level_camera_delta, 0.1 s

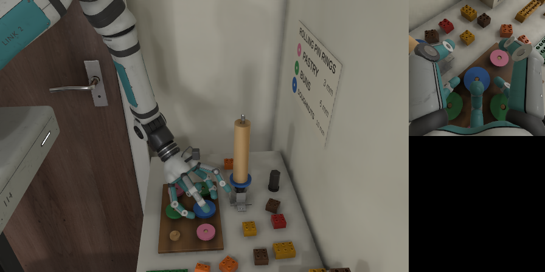R -17 658 643, 56 67 -49, -79 60 -9, 78, tips 0 -73 146, 70 -23 147, 27 38 147, 12 -17 93, -44 -15 147. Base. Camera 1444, -2 57 82, 100 3 0

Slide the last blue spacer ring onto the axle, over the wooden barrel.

R501510500500500500501t500499500i500500500m500499500r500500500l500500500
